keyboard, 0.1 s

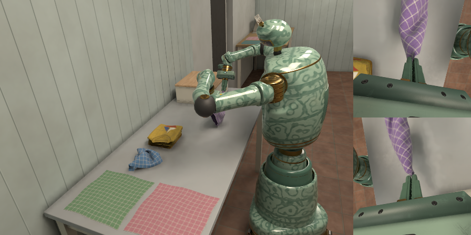R 251 612 1636, -24 85 -47, -89 0 45, 2. L 136 612 1339, 13 96 24, 86 1 -50, 3. Base. Camera 1558, -4 43 90, 100 9 0

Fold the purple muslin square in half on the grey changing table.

R> a3 r11 s2 z2 L> a7 r11 s1 i1 l1 x3
